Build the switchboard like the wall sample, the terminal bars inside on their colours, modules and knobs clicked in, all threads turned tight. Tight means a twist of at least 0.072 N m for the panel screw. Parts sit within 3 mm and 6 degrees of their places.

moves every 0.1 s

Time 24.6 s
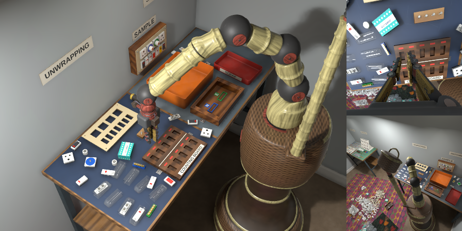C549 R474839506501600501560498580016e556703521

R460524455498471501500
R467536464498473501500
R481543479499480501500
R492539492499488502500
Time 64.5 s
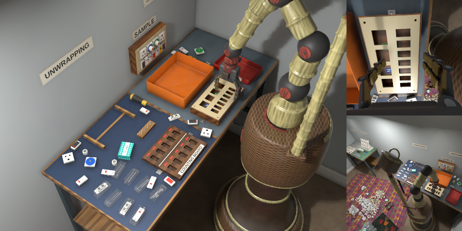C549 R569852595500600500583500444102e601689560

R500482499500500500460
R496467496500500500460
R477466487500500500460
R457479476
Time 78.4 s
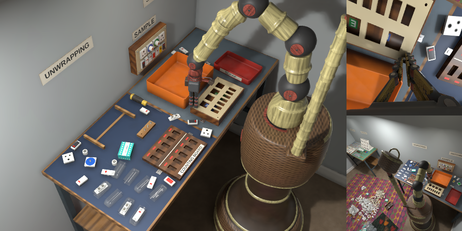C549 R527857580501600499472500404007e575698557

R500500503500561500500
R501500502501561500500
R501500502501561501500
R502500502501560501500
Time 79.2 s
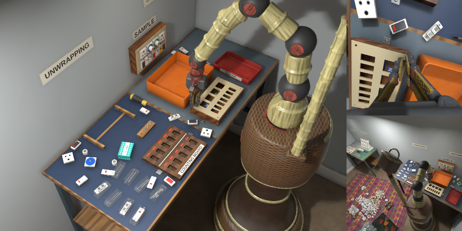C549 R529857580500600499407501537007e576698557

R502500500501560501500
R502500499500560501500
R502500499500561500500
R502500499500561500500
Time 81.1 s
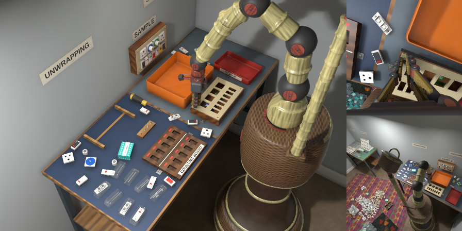C549 R529857579500600500517500598007e577697556

R501499500500500500508
R501499501
hold
hold
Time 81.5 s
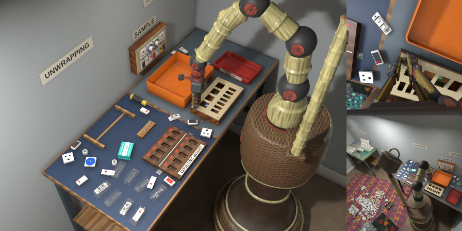C549 R529857579500600500517500598015e577697556

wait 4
R501498500
R501498500500496501500
R501498501500482501500
R501498501500466500500
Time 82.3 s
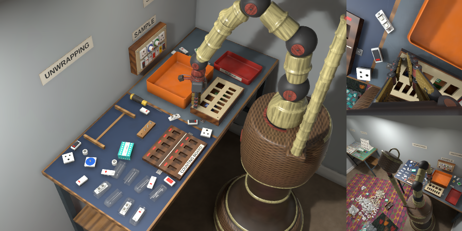C549 R529857580499600500502500600015e577697556

R501498502500451500500
R500499503500444500500
R499499503500440500500
R499499502500439500500
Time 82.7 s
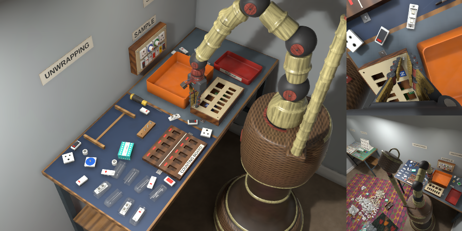C549 R529857581500600500432500573015e577697557

R498498501500439500500
R498498501501440500500
R498498500501440500500
R499499500500439500500
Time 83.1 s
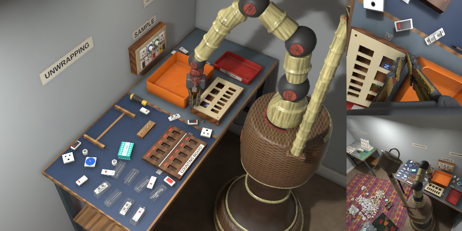C549 R528857581500600500400500498015e576698557

R498499499500439500500
R498499499500440500500
R498498498500440500500
R499498497500440500500
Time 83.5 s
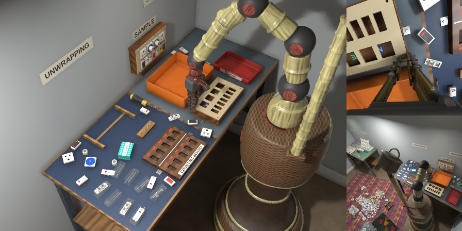C549 R527857580500600500435500424015e575698557

R500498497500439500500
R501499497500439500500
R501499497500440500500
R501499497500440500500
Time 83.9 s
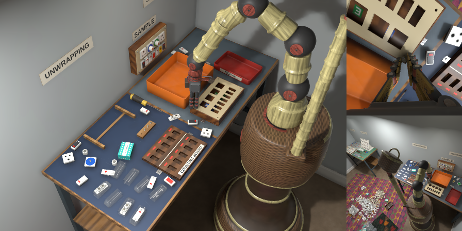C549 R527857579501600500512500401015e575698556

R502498497500440500500
R503498497500439500500
R503498498500439501500
R504499498500439500500
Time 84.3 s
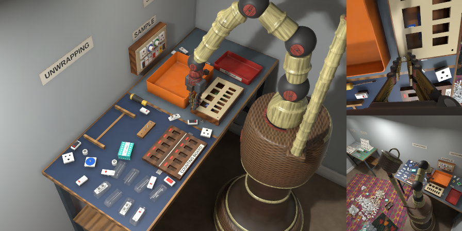C549 R527857578500600500582500443015e576698556

R504499499500440500500
R504499499500440500500
R504499500500440500500
R504498501500439500500
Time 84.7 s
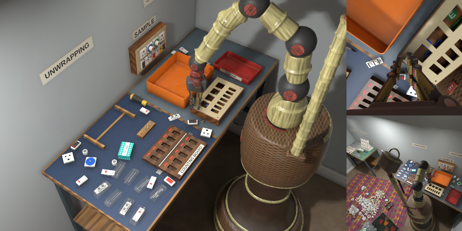C549 R529857578500600500597500523015e576697555

R504499502500439500500
R503499502500445500500
R503499501500465500500
hold
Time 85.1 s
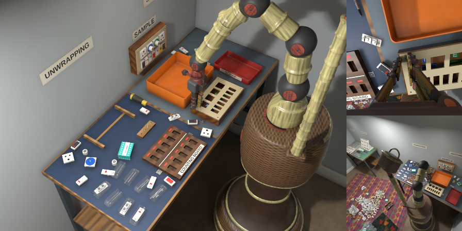C549 R529857578500600500565500576015e577697556

hold
R501499500500500500484
hold
R501499500500501500500
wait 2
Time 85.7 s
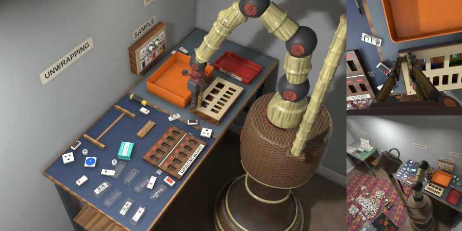C549 R529857578500600500566500575014e577697556

R501498500500501501500
R501498500500503500500
R501498500500513500500
R500498499500526500500
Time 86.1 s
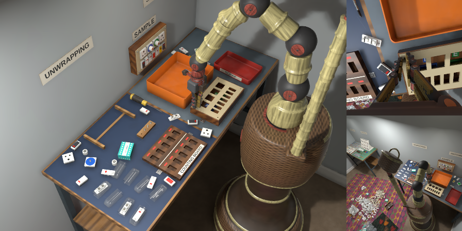C549 R529857578500600500571500571008e577697556

R499498499500542500500
R499498499500554500500
R498498499500560500500
R498498499500561501500
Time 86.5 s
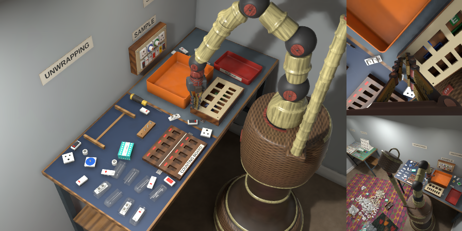C549 R528857578500600500599500510007e576697556

R498498500500561501500
R498498500500561500500
R498498501500561500500
R498498502500561500500
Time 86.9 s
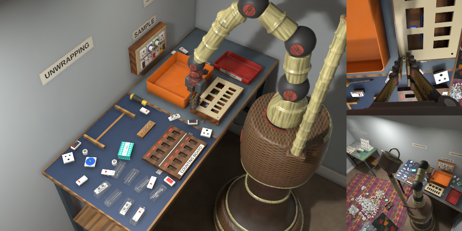C549 R527857578501600500574500433007e575698556

R498498502500561501500
R499498502500561501500
R499498503500562501500
R500498503500562501500
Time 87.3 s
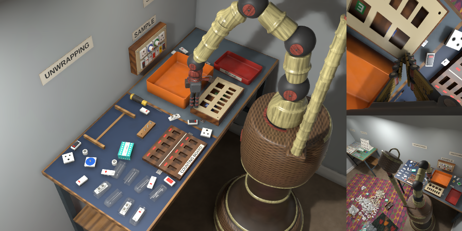C549 R527857579500600500498500400007e575698556

R500498503500561501500
R501498503500561501500
R501498503500561500500
R502498502500562500500
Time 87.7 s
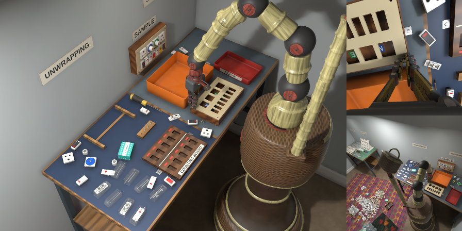C549 R527857580501600500424500435007e575698557

R502498502500562501500
R503498501500561501500
R503498501501561501500
R503498500501561500500
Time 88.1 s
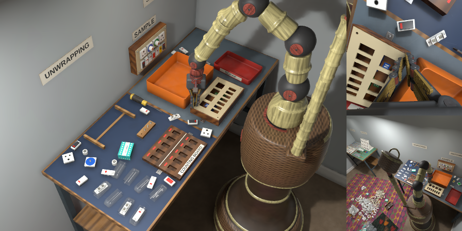C549 R528857581500600500401500514007e576698557

R503498500500561500500
R503498499500561501500
R502498499500562501500
R502498498500562500500
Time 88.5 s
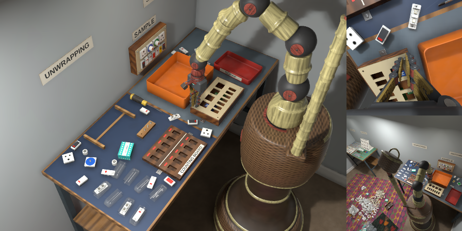C549 R530857580500600500445500584007e577697557

R501498498500561500500
R501498498500557500500
R501498499500538500500
hold
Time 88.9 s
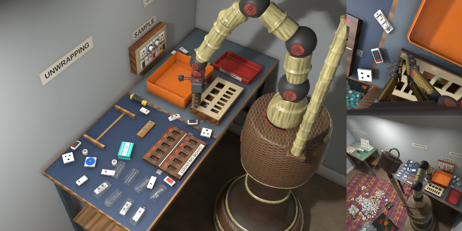C549 R530857579500600500516500599007e577697557

R501498501500503500500
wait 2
R501498501500499500510
R501497501500499500508
hold
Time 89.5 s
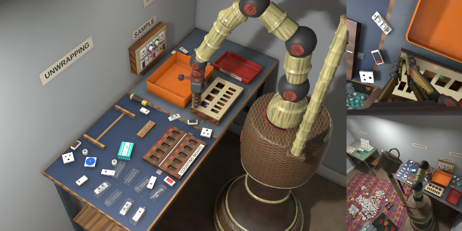C549 R530857579500600499518500598007e577697557

hold
hold
hold
hold
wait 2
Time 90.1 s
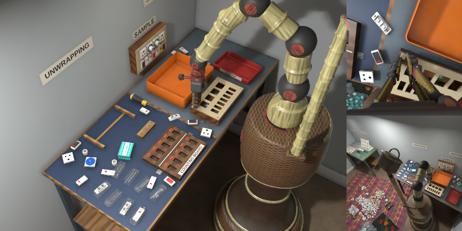C549 R530857579500600500518500598015e577697557

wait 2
R501498500
R501498500500491500500
R501498501500475501500
R501498502500459501500
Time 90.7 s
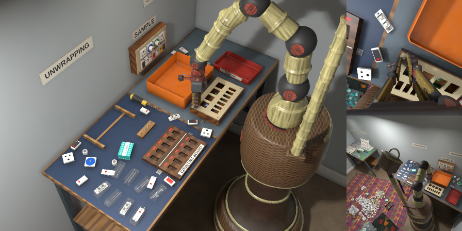C549 R530857579500600500504500600015e577697557

R500498503500448500500
R499499503501442500500
R498499503500440500500
R498499502500439500500
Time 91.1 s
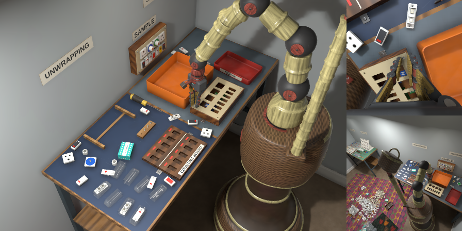C549 R529857581500600500434500575015e577697557

R498498501500439500500
R498498500500439500500
R498498500500440500500
R498499500500440500500
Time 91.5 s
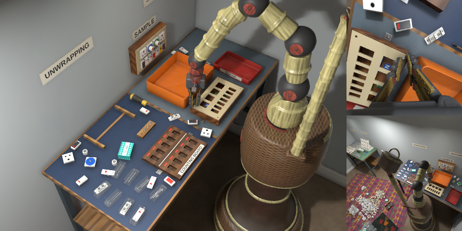C549 R528857581500600500400500500015e576698557

R498499499500440500500
R498498498500439500500
R498498497500439500500
R499498497500439500500
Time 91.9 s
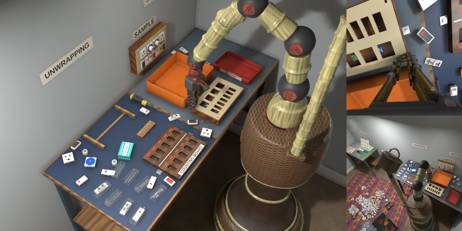C549 R527857580501600500433500426015e575698557

R500499497500440500500
R501499497500440500500
R502499497500440500500
R502498497500439500500
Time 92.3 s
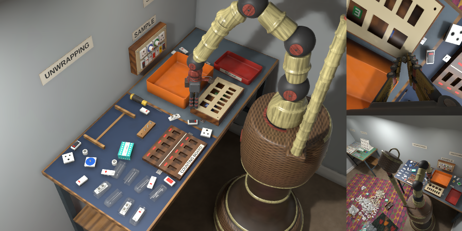C549 R527857579500600500510500401015e575698556

R502498497500439500500
R503498497500439500500
R504499498500440500500
R504499498500440500500
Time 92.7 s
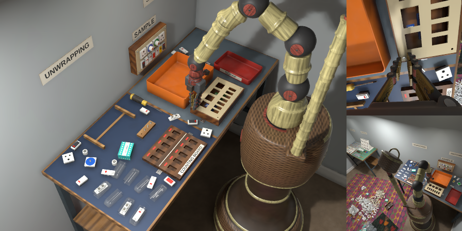C549 R527857578500600500581500441015e576697556

R504499499500439500500
R504498500500439500500
R504498501500439500500
R504499501500440500500
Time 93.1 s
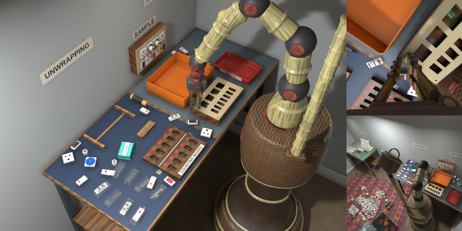C549 R529857578500600500598500521015e576697556

R504501502500440500500
R503501502500452500500
R502500501500474500500
hold
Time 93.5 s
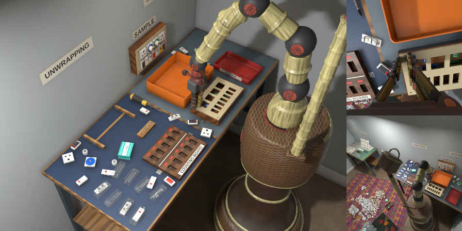C549 R529857579500600500566500575015e576697556

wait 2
R501498500500500500485
hold
R501499500500501500500
hold
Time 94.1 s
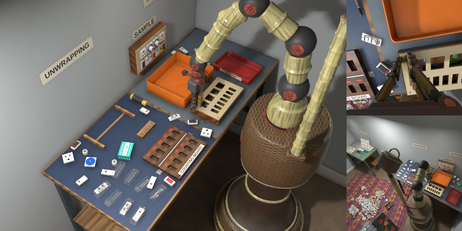C549 R529857578500600500566500575015e576697556

hold
R501498500500503501500
R501498500500514501500
R500498499500526500500
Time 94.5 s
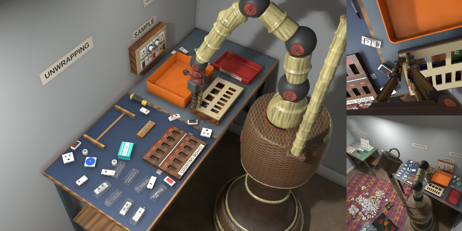C549 R529857578499600500574500567008e576697556

R499498499499542500500
R499498498499553500500
R498498499500560500500
R498498499500561500500
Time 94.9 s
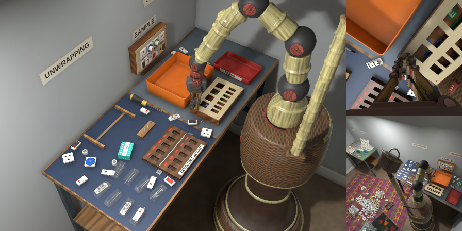C549 R528857578500600500600500500007e576697556

R498498500500561500500
R498498500500561500500
R498498501500561500500
R498498501500561501500
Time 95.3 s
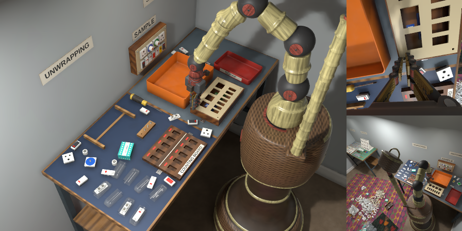C549 R527857578500600500566500425007e575698556

R498498502500561501500
R499498502500562501500
R499498503500562500500
R500498503500561500500
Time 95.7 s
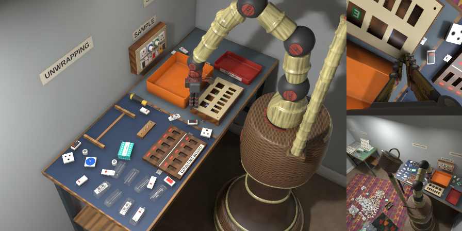C549 R527858580501600500487500401007e575698557

R501498503500561501500
R501498503500561501500
R502498502500562501500
R502498502500562500500
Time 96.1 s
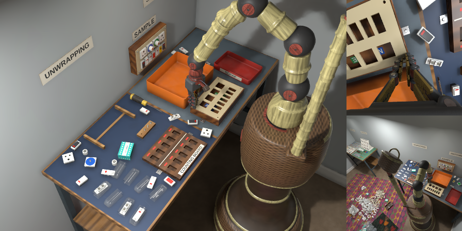C549 R527858581500600500417500444007e575698557

R502498502500561500500
R503498501500561500500
R503498501500561500500
R503498500500561500500
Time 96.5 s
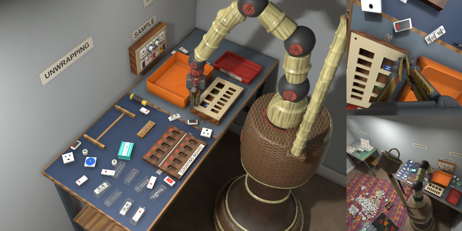C549 R529858581501600499403501525007e575698558

R503498499501561500500
R503497499501562500500
R503497498500562500500
R502498498500561501500
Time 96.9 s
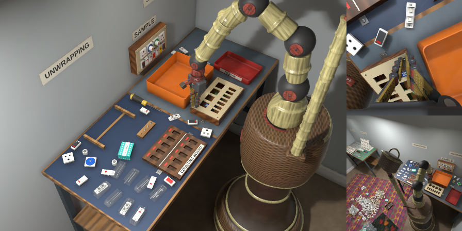C549 R530858580500600500455501589007e576697557

R502497498500561500500
R501497498500557500500
R501497499500538500500
R501497500500516501500
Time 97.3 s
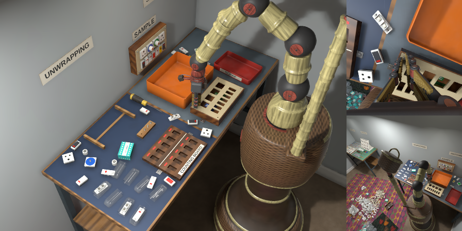C549 R530858579500600500517500598007e576697557

hold
hold
R501497501500500500510
R501497501500500500508
hold
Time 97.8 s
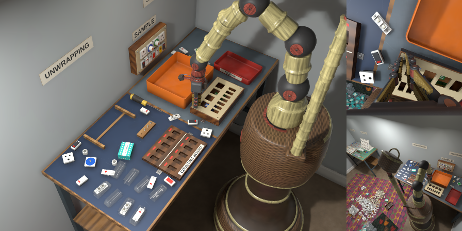C549 R530858579500600499519501598008e576697557

hold
hold
hold
R501499499
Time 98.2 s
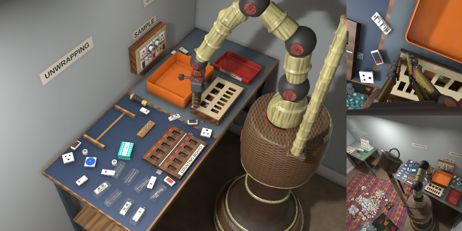C549 R530857579500600499518501598015e576697557

hold
hold
R501498500
R501497500500497500500
R501498501500483500500
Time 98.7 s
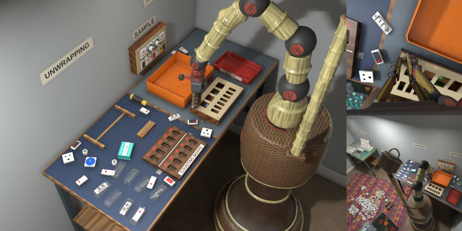C549 R530857579500600500515500599015e577697557

R501498502500467500500
R501499503500452500500
R500498503500444500500
R499499502500440500500
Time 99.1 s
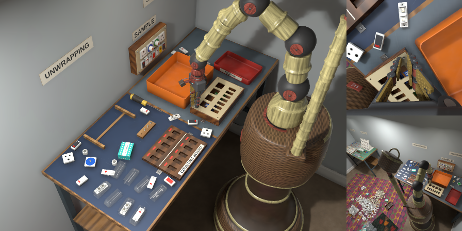C549 R530857580500600499450501587015e576697557

R498499502500440500500
R498499502500440500500
R498498501500440501500
R498498500500439501500
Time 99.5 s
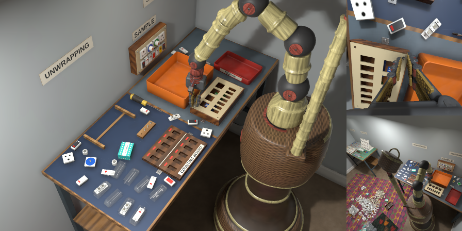C549 R528857581500600500402500522015e576697557

R498498500500439500500
R497498499500439500500
R497499498500440500500
R499499497500440500500
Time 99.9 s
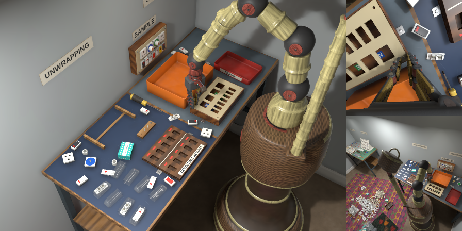C549 R527857580500600500419500442015e575698557

R500499498500440500500
R500498497500439500500
R500498497500439500500
R501499497500439500500
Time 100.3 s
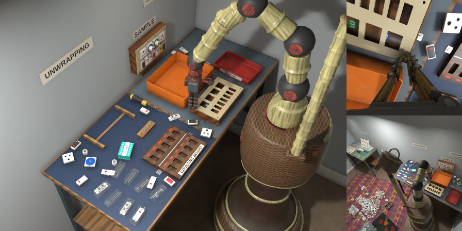C549 R526857579501600500490500401015e575698556

R502499497500440501500
R502499497500440501500
R502498497500440500500
R503498498500439500500
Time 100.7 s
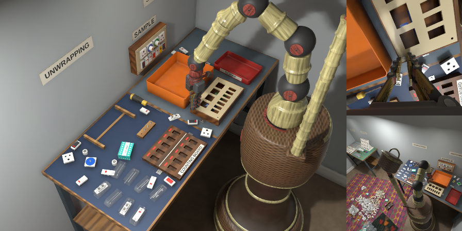C549 R527857578500600500567500425015e575697556

R503498498500439500500
R504499499500439501500
R504499499500440501500
R505499500500440500500
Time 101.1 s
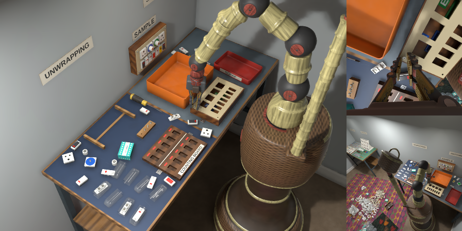C549 R528857578499600500600501500015e576697556

R504498501501439500500
R504499502501439500500
R504500502500443500500
R503501501500463500500
